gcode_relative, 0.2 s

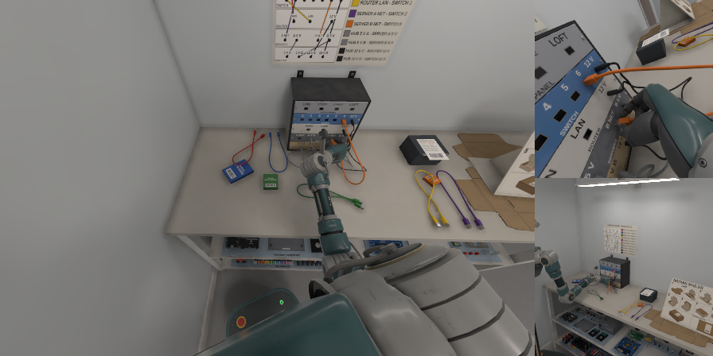R 551 -490 85, 85 -38 -37, -41 -91 -1, 0, tips 9 40 122, 15 65 126, 6 45 62, -10 43 55, -22 42 51. Base. Camera 119 -29 634, 53 -22 -82, -37 -93 0

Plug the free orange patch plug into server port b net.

G91 G1 X0.1 Y0.9 Z-1.5 A-1.4 B-1.3 C0.8 S0.0
M100 (thumb) 1.1 -1.6 -0.1
M100 (index) 0.1 3.0 -0.7
